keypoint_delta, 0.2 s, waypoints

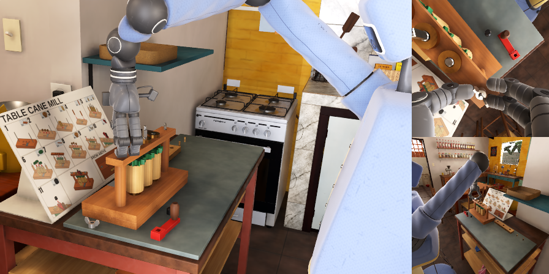R -180 379 976, 0 100 0, 41 0 -91, 18, tips 0 -21 159, 15 19 160, -15 20 161. Base. Camera 573, 2 32 95, 100 -6 0

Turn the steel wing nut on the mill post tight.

R500500500506500486494500513t500503498i500503501m500495496 B500500500
